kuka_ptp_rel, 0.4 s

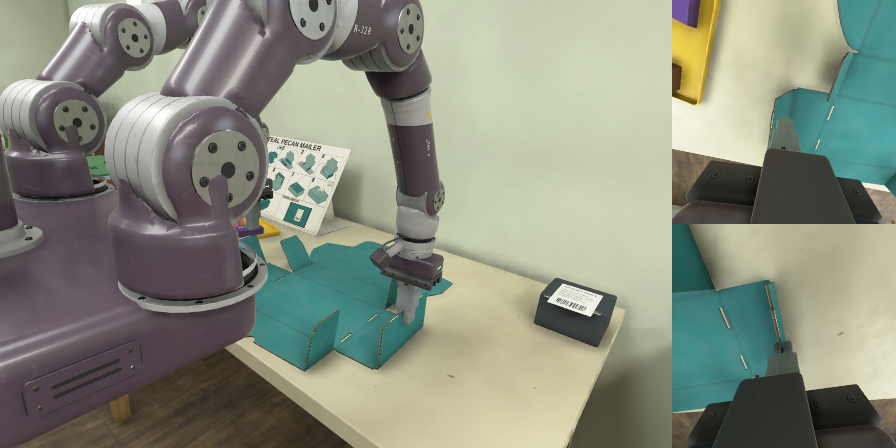R joints -1 35 41 77 0 26 -5, 467 -181 68, 0 0 -100, 10 -100 0, 2. L joints 13 42 20 87 -1 31 -8, 478 290 113, 0 0 -100, 9 -100 0, 0. Torso joints 744. Base. Camera -113 -510 451, 71 63 -32, 67 -74 5

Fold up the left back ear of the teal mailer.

R: GRIP(0.2)
L: PTP_REL {A1 -4.61, A2 13.99, A3 -5.16, A4 -16.09, A5 0.08, A6 7.27, A7 4.52}
L: GRIP(0.3)
